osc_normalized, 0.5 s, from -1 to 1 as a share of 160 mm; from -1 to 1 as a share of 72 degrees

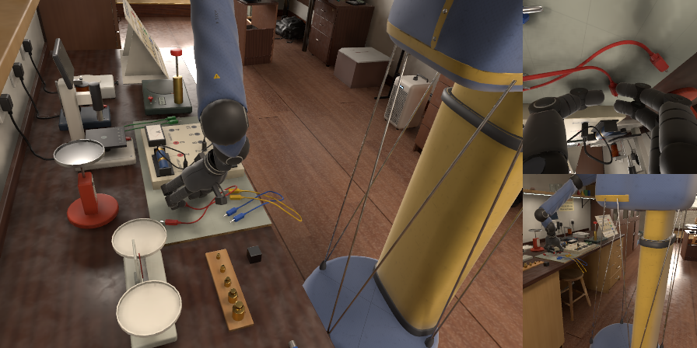R 696 -33 786, 36 -40 -84, 89 42 18, 15, tips 0 -20 158, 15 18 160, -15 18 160. Base. Camera 733 730 1431, -24 -77 -59, -97 23 9

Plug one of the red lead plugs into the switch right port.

[0.015, -0.022, -0.056, -0.009, -0.005, -0.016, 0.91, 0.000, 0.038, 0.000, 0.000, 0.000, 0.000, 0.000, -0.045, 0.001, 0.000, 0.000, 0.000]
